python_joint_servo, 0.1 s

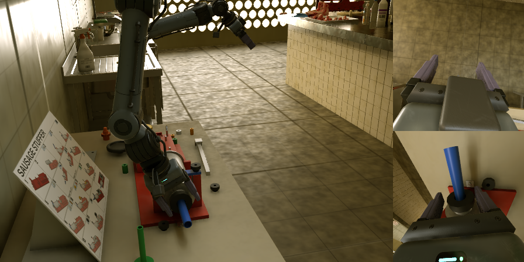R joints -37 66 -62 76 35 7 -13, 23 -521 74, 44 11 -89, -90 0 -44, 74. L joints -15 6 1 125 -2 -70 2, 466 275 347, 64 6 -77, -3 -99 -10, 94. Torso joints 726. Base. Camera -102 -1440 643, 17 91 -37, 98 -20 -4
right.servo_j([-0.650, 1.157, -1.079, 1.321, 0.611, 0.125, -0.222])
right.gripper.move(0.074)
left.servo_j([-0.262, 0.106, 0.010, 2.179, -0.040, -1.223, 0.031])
left.gripper.move(0.094)
torso.move(0.726)
base.move(0.000, 0.000, 0.000)

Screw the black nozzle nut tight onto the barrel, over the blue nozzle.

right.servo_j([-0.690, 0.927, -1.017, 1.028, 0.900, 0.345, -0.218])
left.servo_j([-0.261, 0.108, 0.008, 2.179, -0.037, -1.223, 0.031])
